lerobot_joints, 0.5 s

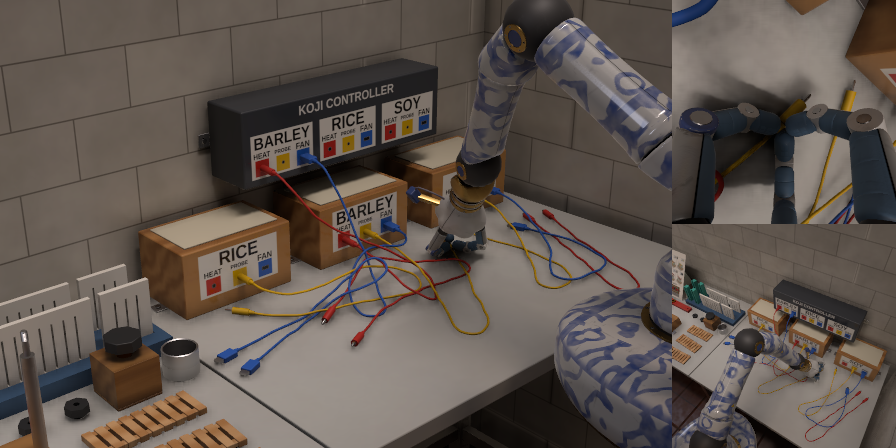R joints -7 51 -20 104 10 -4 77, 637 -134 808, 49 -28 -83, -6 -95 29, 6, tips 0 -12 131, 9 5 130, -9 6 130. Torso joints 533. Base. Camera -500 1107 1548, 70 -60 -38, -65 -76 -1
{"j1.pos": -7.4, "j2.pos": 51.0, "j3.pos": -19.6, "j4.pos": 103.9, "j5.pos": 10.3, "j6.pos": -4.1, "j7.pos": 77.4, "grip.pos": 4, "thumb_x.pos": 0.0, "thumb_y.pos": -12.3, "thumb_z.pos": 130.5, "index_x.pos": 9.0, "index_y.pos": 5.3, "index_z.pos": 129.5, "middle_x.pos": -9.2, "middle_y.pos": 5.8, "middle_z.pos": 130.0, "t1.pos": 533.4, "forward.pos": 0.0, "left.pos": 0.0, "turn_left.pos": 0.0}

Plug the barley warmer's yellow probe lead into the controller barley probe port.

{"j1.pos": -9.6, "j2.pos": 47.4, "j3.pos": -21.6, "j4.pos": 106.1, "j5.pos": 10.7, "j6.pos": -2.5, "j7.pos": 76.9, "grip.pos": 0, "thumb_x.pos": 0.0, "thumb_y.pos": -8.3, "thumb_z.pos": 129.4, "index_x.pos": 5.5, "index_y.pos": 3.5, "index_z.pos": 128.5, "middle_x.pos": -5.2, "middle_y.pos": 3.6, "middle_z.pos": 128.5, "t1.pos": 533.7, "forward.pos": 0.2, "left.pos": 0.1, "turn_left.pos": 0.0}
